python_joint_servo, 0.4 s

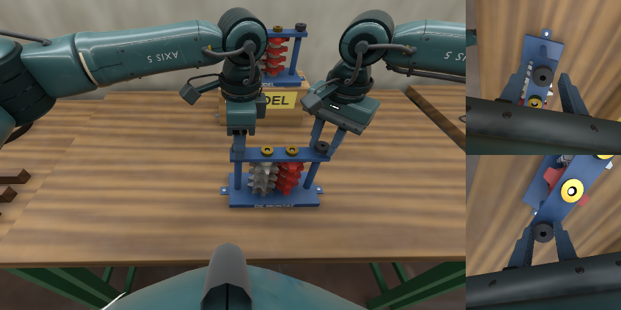R joints 104 47 -100 106 -81 87 -77, 445 -196 161, 0 0 -100, 70 72 0, 29. L joints 94 11 -87 87 -86 94 167, 446 -20 164, 0 0 -100, 100 1 0, 46. Torso joints 372. Base. Camera 110 -1 481, 70 -1 -72, -2 -100 0
right.servo_j([1.820, 0.817, -1.751, 1.854, -1.406, 1.522, -1.352])
right.gripper.move(0.029)
left.servo_j([1.648, 0.187, -1.525, 1.521, -1.498, 1.633, 2.917])
left.gripper.move(0.046)
torso.move(0.372)
base.move(0.000, 0.000, 0.000)

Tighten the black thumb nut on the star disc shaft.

right.servo_j([1.818, 0.817, -1.752, 1.854, -1.407, 1.520, -1.353])
right.gripper.move(0.000)
left.servo_j([1.645, 0.188, -1.527, 1.522, -1.501, 1.630, 2.917])
left.gripper.move(0.008)
